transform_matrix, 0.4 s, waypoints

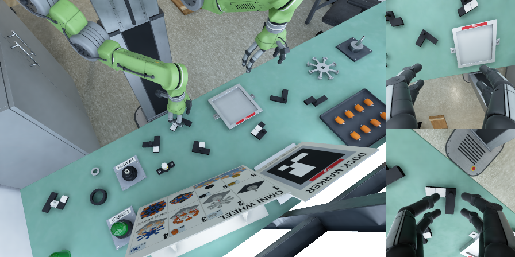R 350 -7 842, 0 0 -100, -64 77 0, 40, tips 18 -28 147, 18 28 147, -18 28 147, -18 -28 147. L 377 341 990, -1 0 -100, -18 -98 0, 112, tips 18 64 147, 18 -64 147, -18 -64 147, -18 64 147. Base. Camera 759 -132 1589, -40 17 -90, 48 88 -5
right matrix: -0.770 -0.638 -0.005 0.350 -0.638 0.770 -0.003 -0.007 0.006 0.000 -1.000 0.842; gripper: 0.040; thumb: 0.018 -0.028 0.147; index: 0.018 0.028 0.147; middle: -0.018 0.028 0.147; ring: -0.018 -0.028 0.147
left matrix: 0.983 -0.183 -0.006 0.377 -0.184 -0.983 -0.002 0.341 -0.006 0.003 -1.000 0.990; gripper: 0.112; thumb: 0.018 0.064 0.147; index: 0.018 -0.064 0.147; middle: -0.018 -0.064 0.147; ring: -0.018 0.064 0.147
base: 0.000 0.000 0.000

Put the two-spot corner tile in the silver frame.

right matrix: -0.770 -0.638 -0.003 0.351 -0.638 0.770 -0.003 -0.005 0.004 0.000 -1.000 0.826; gripper: 0.014; thumb: 0.018 -0.018 0.146; index: 0.018 0.016 0.145; middle: -0.018 0.016 0.145; ring: -0.018 -0.016 0.145
left matrix: 0.601 -0.799 -0.002 0.420 -0.799 -0.601 0.001 0.387 -0.003 0.001 -1.000 0.944; gripper: 0.088; thumb: 0.018 0.054 0.147; index: 0.018 -0.047 0.147; middle: -0.018 -0.047 0.147; ring: -0.018 0.047 0.147
